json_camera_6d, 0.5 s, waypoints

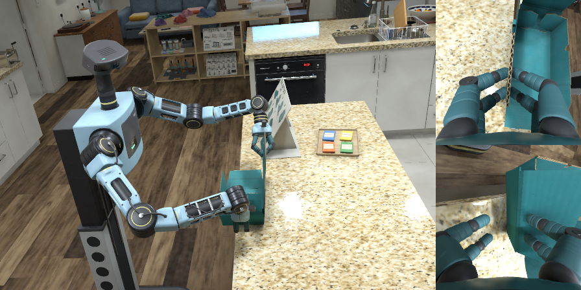R 90 267 1582, 13 43 89, 0 -90 43, 50, tips 19 -33 119, 19 33 120, -19 33 120, -19 -34 123. L 193 38 1815, 6 98 -21, -100 5 -3, 0, tips 18 9 126, 19 -5 124, -19 -7 126, -19 6 126. Base. Camera 1969, -10 -88 -46
{"right": {"position": [0.090, 0.267, 1.582], "rotation": [-0.992, 0.055, 0.117, 0.001, -0.902, 0.432], "gripper": 0.050, "thumb": [0.019, -0.033, 0.119], "index": [0.019, 0.033, 0.120], "middle": [-0.019, 0.033, 0.120], "ring": [-0.019, -0.034, 0.123]}, "left": {"position": [0.193, 0.038, 1.815], "rotation": [0.023, -0.208, -0.978, -0.998, 0.050, -0.034], "gripper": 0.000, "thumb": [0.018, 0.009, 0.126], "index": [0.019, -0.005, 0.124], "middle": [-0.019, -0.007, 0.126], "ring": [-0.019, 0.006, 0.126]}, "base": [0.000, 0.000, 0.000]}

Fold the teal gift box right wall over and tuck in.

{"right": {"position": [0.094, 0.240, 1.636], "rotation": [-0.992, 0.051, 0.115, 0.005, -0.896, 0.444], "gripper": 0.057, "thumb": [0.019, -0.036, 0.119], "index": [0.019, 0.038, 0.119], "middle": [-0.019, 0.040, 0.118], "ring": [-0.019, -0.037, 0.118]}, "left": {"position": [0.193, 0.038, 1.815], "rotation": [0.022, -0.209, -0.978, -0.998, 0.051, -0.034], "gripper": 0.000, "thumb": [0.019, -0.005, 0.119], "index": [0.019, 0.018, 0.108], "middle": [-0.019, 0.020, 0.108], "ring": [-0.019, -0.020, 0.107]}, "base": [0.000, 0.000, 0.000]}
